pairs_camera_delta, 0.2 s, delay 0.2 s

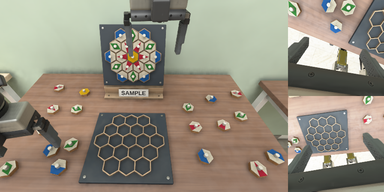R 27 -118 350, 0 71 70, 100 -6 7, 110. L -268 117 319, 0 71 70, 98 -13 13, 110. Base. Camera 478, 0 -71 -70

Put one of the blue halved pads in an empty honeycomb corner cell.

R: position x=-1 y=+0 z=-1 rotation rx=+0.0 ry=+0.1 rz=-0.1 | L: position x=-1 y=+1 z=-1 rotation rx=+0.1 ry=+0.0 rz=+0.0 | base forward=+3 left=+0 turn_left=-1.1
